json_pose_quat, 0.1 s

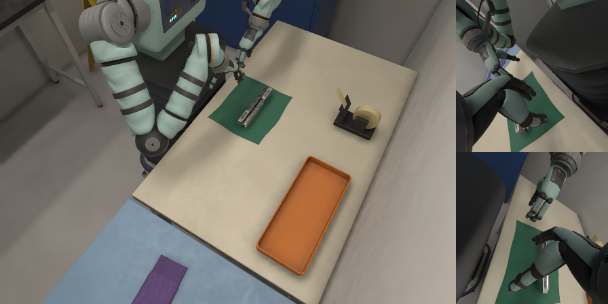R 253 -31 101, -15 -11 -98, 45 88 -16, 81, tips 13 -11 103, 17 89 104, 3 90 106. L 251 103 93, -1 0 -100, -1 100 0, 41, tips 13 -13 104, 18 -66 105, 4 -66 105. Base. Camera 659 -655 883, -28 44 -85, 85 53 -1
{"right": {"position": [0.253, -0.031, 0.101], "rotation": [0.060, -0.238, -0.967, 0.071], "gripper": 0.081, "thumb": [0.013, -0.011, 0.103], "index": [0.017, 0.089, 0.104], "middle": [0.003, 0.090, 0.106]}, "left": {"position": [0.251, 0.103, 0.093], "rotation": [0.003, 0.003, -1.000, 0.000], "gripper": 0.041, "thumb": [0.013, -0.013, 0.104], "index": [0.018, -0.066, 0.105], "middle": [0.004, -0.066, 0.105]}, "base": [0.000, 0.000, 0.000]}

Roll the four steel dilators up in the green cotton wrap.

{"right": {"position": [0.250, -0.055, 0.104], "rotation": [0.040, -0.126, -0.990, 0.040], "thumb": [0.013, -0.011, 0.104]}, "left": {"position": [0.252, 0.103, 0.093], "thumb": [0.013, -0.012, 0.105], "middle": [0.004, -0.065, 0.105]}}
